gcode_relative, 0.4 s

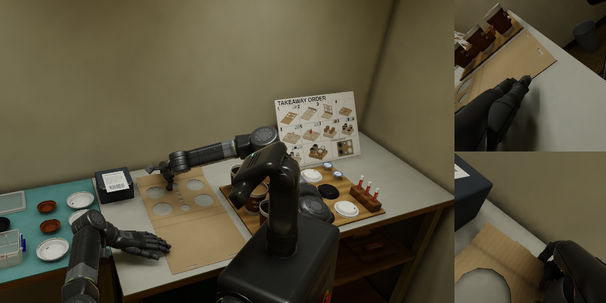R 657 -370 11, 13 -9 -99, 82 -56 16, 33, tips 15 15 111, 15 83 113, 6 44 74, -10 40 66, -21 39 59. L 481 -21 -22, -7 -8 -99, 55 83 -11, 30, tips 56 -104 75, 26 -143 96, 5 -154 101, -18 -145 97, -40 -123 85. Base. Camera -162 614 933, 42 -75 -51, -85 -53 7

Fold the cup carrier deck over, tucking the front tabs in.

T1 G91 G1 X-17.1 Y12.3 Z3.2 A-2.5 B-3.3 C0.0 S39.0
T1 M100 (thumb) -0.3 -3.9 1.8
T1 M100 (index) -0.5 -1.1 -0.7
T2 G91 G1 X0.0 Y0.0 Z0.0 A0.0 B0.0 C0.0 S14.4
